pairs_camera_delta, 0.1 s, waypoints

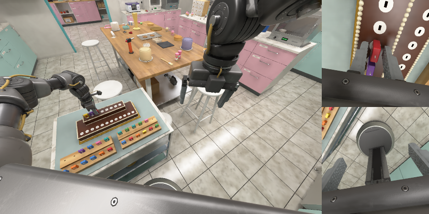R 129 -18 345, 0 64 77, 99 10 -9, 110. L -477 33 791, 0 64 76, 50 66 -56, 26. Camera 751, 0 -64 -77

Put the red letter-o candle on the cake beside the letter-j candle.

R: position x=+0 y=+0 z=+0 | L: position x=+0 y=+0 z=+0 rotation rx=+0.3 ry=-0.3 rz=-0.1 grip=+3
